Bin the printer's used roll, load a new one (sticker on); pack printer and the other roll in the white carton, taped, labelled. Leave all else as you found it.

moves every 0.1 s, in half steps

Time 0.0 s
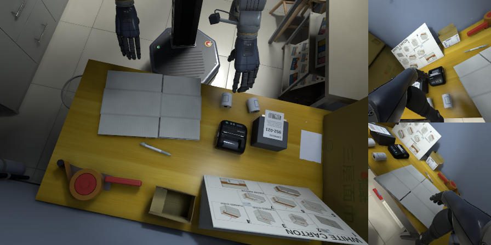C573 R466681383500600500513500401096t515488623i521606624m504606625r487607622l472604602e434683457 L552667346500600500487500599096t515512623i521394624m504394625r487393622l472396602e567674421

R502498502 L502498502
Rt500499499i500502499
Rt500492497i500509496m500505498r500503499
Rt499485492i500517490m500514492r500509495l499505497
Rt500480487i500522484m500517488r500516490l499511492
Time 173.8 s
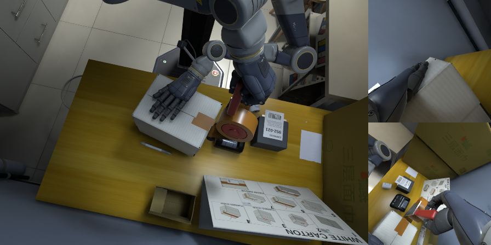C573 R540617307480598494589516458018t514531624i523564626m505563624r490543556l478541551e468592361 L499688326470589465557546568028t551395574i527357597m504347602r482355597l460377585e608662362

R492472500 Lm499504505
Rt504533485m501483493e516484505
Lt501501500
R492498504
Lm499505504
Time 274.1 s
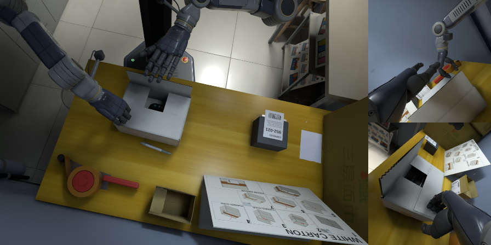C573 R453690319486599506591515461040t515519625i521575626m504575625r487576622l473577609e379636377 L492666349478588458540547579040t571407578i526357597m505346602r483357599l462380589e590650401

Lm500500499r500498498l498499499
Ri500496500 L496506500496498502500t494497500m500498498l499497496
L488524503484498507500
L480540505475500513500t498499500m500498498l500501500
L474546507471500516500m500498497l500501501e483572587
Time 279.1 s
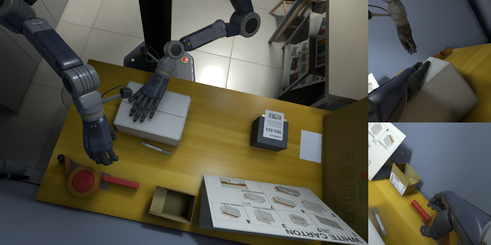C573 R457676282510599489510488401050t515514625i521579625m504580626r487580622l473582609e390632367 L476709332479589459540546579030t556396574i527357596m504346601r482355597l460375581e569675407

R506500466494530494500 Ll500502503
R504500466494530494500 Ll501503505
R506500466496530492500
R506500466496528492500 Lm500504504l500501501
R504500472494524494500 Lr500503503
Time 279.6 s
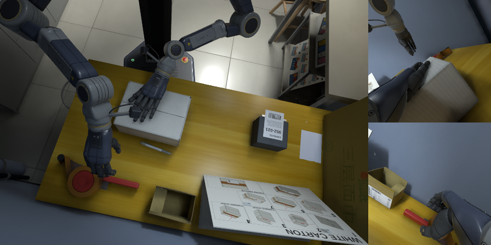C573 R458677272513597481481484403050t515514625i521579625m504580626r487580622l473582609e400633363 L476709332479589459540546579030t556396574i527357596m504346601r482355597l460377585e569675407

R503500486496514498500 Ll500502502
Ll500500499
R498498500 Li499502503m500504505l500499498
R500498500500500500500
Li499503504l499499497
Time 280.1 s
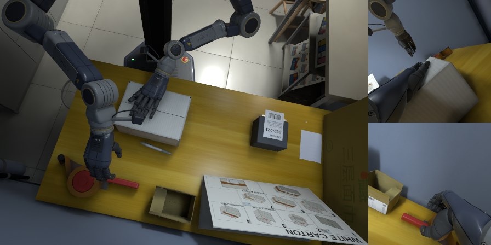C573 R458676270512597479474483405050t515514625i521579625m504580626r487580622l473582609e402633362 L476709332479589459540546579029t556396574i527357597m504347602r482355597l461378587e569675407

Li500502503l499499497
Rt500496500i500505501m500502500r500498499 Ll499499497
Rt500488501i501514502m501510501r501483492l501489499 Lt499501501m501504504l500499497
Rt500479500i502519501m501519501r502467475l505467489 Li500501502r501502503l500499496
Rt500479499i502517499m502523500r502466457l506457467 Li500501501
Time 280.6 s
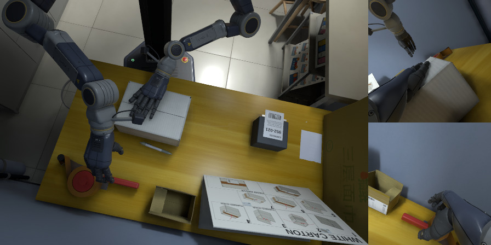C573 R459676270512597479474483405082t515498625i523596627m505593627r491554605l476559604e402633362 L476709332479589459540546579030t554396574i527356597m505347602r483355597l460377585e569675407

Rt500485497i502513497m502517498r500478458l504469455 Lt498500501i499502502l499499496
Ri501507498l501489463 Lt502501501i499503503l500500501
Rm500503499l500501483 Li499501502m499504504r499502502l500499500
Rt500499500m500501500l501501496 Lt501501501i499502502l500500502
R500504500t500509501i500494501m500493500r500500495l501501497 Lt499500501l500501501
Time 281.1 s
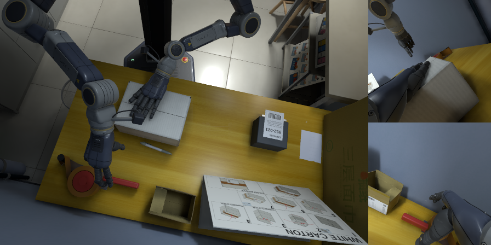C573 R459676270512597479474483405096t515488623i524606624m506606625r490540571l478539562e402633362 L476709332479589459540546579030t555396574i527356596m505347601r483355597l460376583e569675407

R498514494t500517501i500488501m500487500 Lm499504505r499503503l500501502
R497524490t500516501i500488500m500487500 Lt499500501
R499528488t500512500i500489500m500487500 Lt500501501
R499528488t500507500i500489500m500488500e512504497 Lt501501501
R497528486t500508500i500488500m500488500 Li500502503
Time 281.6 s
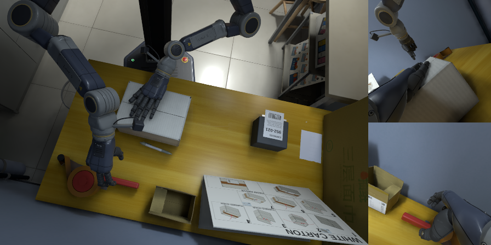C573 R458683267512597479474483405063t515508624i524586626m506586625r490540566l479539559e404635361 L476709332479589459540546579029t554396574i526356596m504346602r482355597l460377585e569675407

R497526486t500507500i500495500m500495500 Lt500500501
R497528488i500495500m500495500 Lt500500501
R497526488t500503500i500499500m500499500 Lt501501501i500501501m500505505
R497528488t500499500i500499500 Lt501501501i501502502
R499526488t500503500i500498500m500498500 Li501501501r501503503
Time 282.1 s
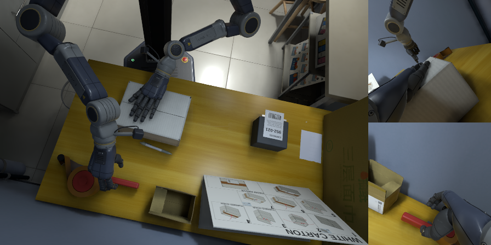C573 R457691263512597479474483405052t515514624i524581625m506580625r490540566l479539559e408638361 L476709332479589459540546579030t556396574i527356596m504347602r482355597l460377585e569675407

R497526488t501500500i500499500m500499500 Li501502502
R497524490t500504500i500498500m500498500
Rt500499500i500499500m500500501 Lr500503504
Ri499500500m500501500 Li500503503
Ri500501500m500501500
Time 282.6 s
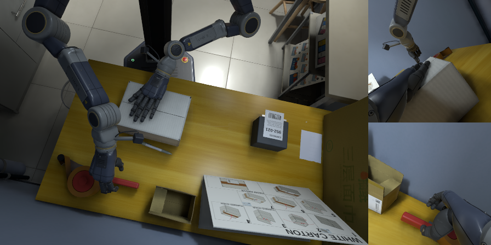C573 R457695261512597479474483405049t515515624i523579625m506580625r490540566l479539559e411640361 L476709332479589459540546579030t556396574i527356597m504347602r482355597l460377585e569675407

Lt500501501
R500512498t500502500i500499500m500499500
R500548492t500508499i500496499m500496499r500501499l500500499 Lr500503503
R497578488t500502500i500499500m500499500r500501500l500499500 Lt500500501
R497578490500498500500i500499500m500499500l500500501e542522500 Lt499500501
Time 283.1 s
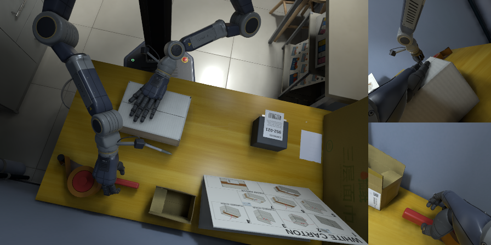C573 R457706259513597480475483405044t515519624i524577625m506578625r490540566l479539559e416643361 L476709332479589459540546579029t555396574i527357597m505347602r483355597l460377585e569675407

R498562494 Lt500500501
R498548498
R500534500
R500516502 Lt501501501
R500504502
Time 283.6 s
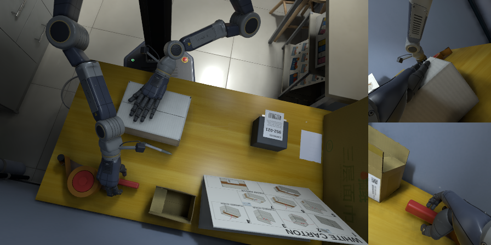C573 R457716259513597479475483405046t515517624i523577625m506578625r490541566l479539560e423647362 L476709332479589459540546579030t556396574i527357597m504347602r482355597l460377585e569675407

Lt500501501
Rt500504500i500495500m500495500
Lt499500501
Rt500504500i500495500m500495500
Rt500504500i500495500m500495500 Li499502503
